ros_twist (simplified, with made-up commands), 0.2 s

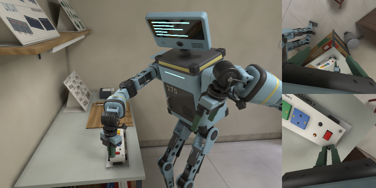R 569 36 64, -1 0 -100, -34 94 1, 14. L 341 401 363, 5 -25 -97, 98 18 0, 110. Base. Camera 881 819 715, -49 -79 -35, -85 52 2

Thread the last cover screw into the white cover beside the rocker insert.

right_twist: {linear: {x: -0.001, y: -0.001, z: -0.002}, angular: {x: 0.00, y: 0.00, z: -1.61}}
right_gripper: {position: 0.000}
left_twist: {linear: {x: 0.000, y: 0.000, z: 0.000}, angular: {x: 0.00, y: 0.00, z: 0.00}}
left_gripper: {position: 0.110}
cmd_vel: {linear: {x: 0.000, y: 0.000}, angular: {z: 0.00}}
